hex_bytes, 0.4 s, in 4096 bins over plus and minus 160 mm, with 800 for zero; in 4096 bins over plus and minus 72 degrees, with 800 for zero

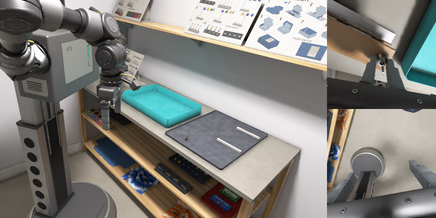R -140 385 687, 0 100 0, -13 0 -99, 110. L -272 606 1679, 0 100 0, 74 0 -67, 21. Base. Camera 733, 4 44 90, 100 -9 0

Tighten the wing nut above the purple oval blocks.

8008008008008008000006F87147968067F47F97DE800800800
